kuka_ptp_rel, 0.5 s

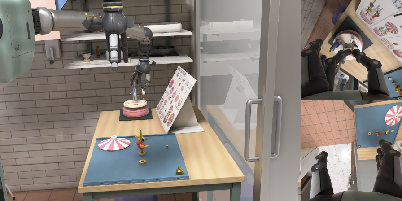R joints 138 30 -119 113 -72 36 77, 474 -152 443, 0 0 -100, 0 100 0, 126, tips 0 -75 145, 23 74 147, 0 74 147, -23 74 147. L joints 92 47 -136 32 -67 31 -147, 536 674 173, -7 9 -99, 66 -74 -12, 1, tips 0 10 145, 23 -77 145, 0 -8 146, -23 -78 145. Torso joints 872. Base. Camera 570 -1144 591, 0 96 -27, 100 -2 -4

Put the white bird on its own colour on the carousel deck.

L: PTP_REL {A1 1.01, A2 2.08, A3 1.07, A4 4.23, A5 0.72, A6 -2.85, A7 -1.32}
L: GRIP(0.0)
